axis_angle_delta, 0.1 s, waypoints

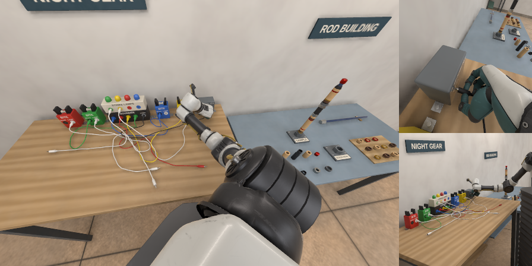R 437 -614 30, 37 -26 -89, -70 -71 -9, 0, tips 18 34 106, 20 56 108, 7 43 65, -9 40 58, -21 40 53. Base. Head -51 49. Camera 49 -67 627, 40 -51 -76, -78 -62 1

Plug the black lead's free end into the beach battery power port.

position: 0.0 0.1 0.4; rotation: 0.71 0.70 -0.01 6.1; thumb: 0.1 1.1 -0.6; index: 0.1 -1.2 -0.7; middle: 0.0 0.1 -0.2; ring: 0.0 0.1 -0.1; little: 0.0 0.1 -0.1
base: 0.0 0.0 0.0
head: 0.3 0.1
